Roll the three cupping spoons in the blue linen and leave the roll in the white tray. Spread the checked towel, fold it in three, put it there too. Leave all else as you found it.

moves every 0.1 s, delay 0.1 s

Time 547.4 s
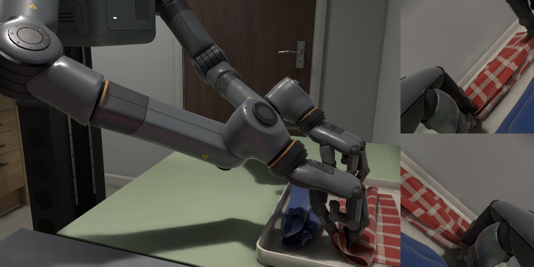C515 R551579382522597491592477467000t516535624i524551625m506549625r486543556e432511387 L570578428522597490425523561000t515464623i524450625m506451623r486457556e504525529

Ri498479490m500481488 Lt507463481
Rt504530487i499488494m500490492r500499502 Lt505473488i499512494m500507495r500501502
Rt502507496i501507500m500507498r500499505 Lt503495497i501494500m500491500r500501505
Rt501491500i502517500m500519500r500497508 Lt502511500i502481500m500481501r500502509
Rt501487500i502518500m500520500r500499507 L500500500t501515501i502481500m500480502r500501508
Rt500483501i502517499m500517501r500499505 Lt500517501i502483499m500484501
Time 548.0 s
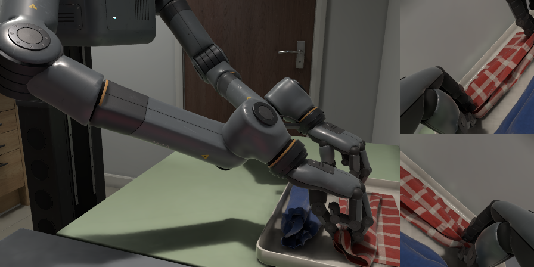C515 R551579381521597490592477467010t517534623i525561625m506561624r487541562e432511387 L570578428522597490425523561010t517466622i525440625m506439624r487459563e504525529

Rt500492500i501507499m500506500r500499503 Lt500508501i501493500m500494501r500500503
Rt500498500i500501500r500499502 Lt500502500i500498500m500499500
R500498501 L499498500t500499500i500501500m500502500
R498490501m500499500 L498491501i500501500
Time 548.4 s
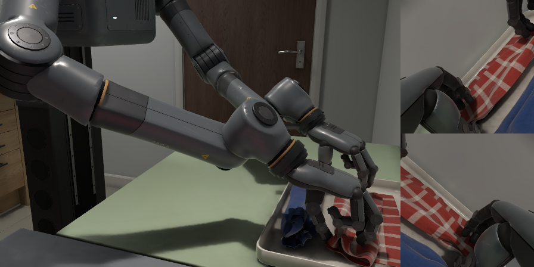C515 R551579382521597491592477467032t517523623i526571625m506571624r487540566e432511386 L570578428522597490425523561032t517478623i526429625m506429625r487459567e504525529

R495478502 L497481502m500501500e509496509
R492465503 L494468503e515493514
R490455503501499501500 L492459505501500501500
R482457502502495505500e488459476 L488459512502499504500e504500512
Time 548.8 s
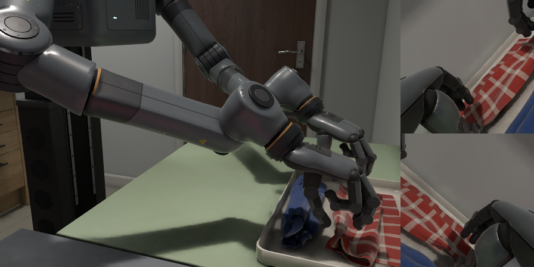C515 R549570382522597491591476467031t517523624i526570625m506570624r487540567e429507383 L569569429522597490425523561030t517477623i526430625m506430624r487459567e507523533

R474466501503491510500 L485463519503499507500
R470477500503489513500 L482473527505499511500
R470485500503489513500 L481482531506499513500
R477491500503491510500 L485490527505499512500
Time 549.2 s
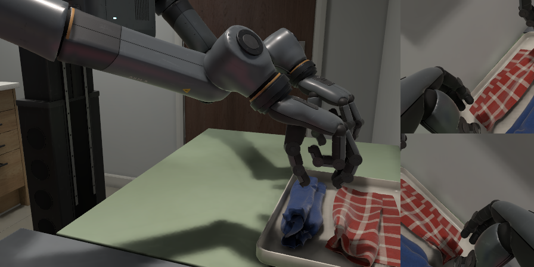C515 R537554383508600496597491479031t517523624i526570625m506570624r487540567e422484372 L561553439510599496422510561030t517477623i526430625m506430625r487459567e509524541

R484495499503494508500 L490493519503500509500
R492498499 L495497509
hold
hold
